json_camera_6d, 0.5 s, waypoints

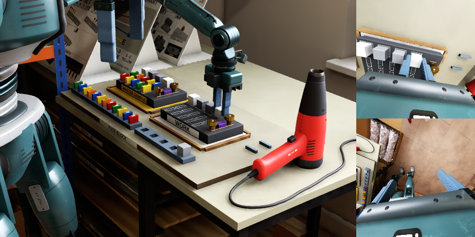R -80 -113 870, -1 92 40, -26 38 -89, 110. L 121 -25 1669, -2 92 40, 58 34 -74, 25. Base. Camera 1491, 1 -92 -40
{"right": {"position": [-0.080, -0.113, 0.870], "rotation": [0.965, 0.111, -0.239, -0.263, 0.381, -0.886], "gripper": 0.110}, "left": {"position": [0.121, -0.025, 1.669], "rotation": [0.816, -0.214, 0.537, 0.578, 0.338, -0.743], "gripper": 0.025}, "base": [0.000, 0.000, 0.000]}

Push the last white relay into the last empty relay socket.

{"right": {"position": [-0.079, -0.113, 0.871], "rotation": [0.965, 0.113, -0.238, -0.263, 0.380, -0.887], "gripper": 0.110}, "left": {"position": [0.121, -0.023, 1.670], "rotation": [0.817, -0.214, 0.535, 0.576, 0.339, -0.744], "gripper": 0.000}, "base": [0.000, 0.000, 0.000]}
